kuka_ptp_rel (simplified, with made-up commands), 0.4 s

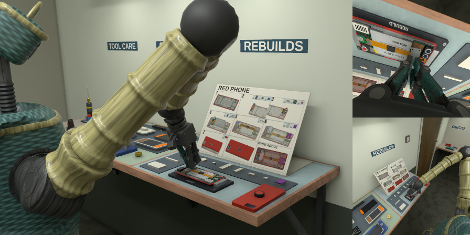R joints 149 36 41 135 -86 -51 81, 588 -128 53, 41 3 -91, -7 100 0, 5. Torso joints 443. Camera -222 -1063 494, 61 76 -23, 77 -63 -4

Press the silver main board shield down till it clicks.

PTP_REL {A1 -0.72, A2 -0.50, A3 -0.63, A4 0.00, A5 -1.30, A6 0.76, A7 0.93}
GRIP(7.1)
